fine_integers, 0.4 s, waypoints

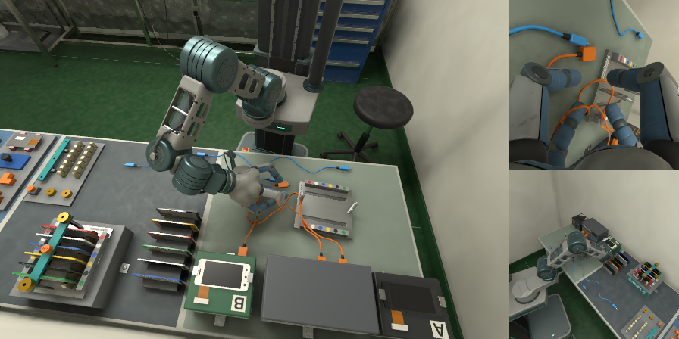R 491 159 55, -42 64 -64, 35 76 54, 52, tips 0 -35 158, 36 0 157, 0 36 158, -30 0 156. Base. Camera 822 217 689, -51 -18 -84, -34 94 0
49062,15905,5533,-2601,-24331,-8895,5199,0,-3530,15756,3553,0,15733,0,3569,15767,-2962,0,15590,0,0,0

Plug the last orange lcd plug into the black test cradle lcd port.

50035,13706,6835,-3133,-24372,-9067,5177,0,-3577,15772,3529,0,15728,0,3608,15746,-3393,0,15736,15,0,-5
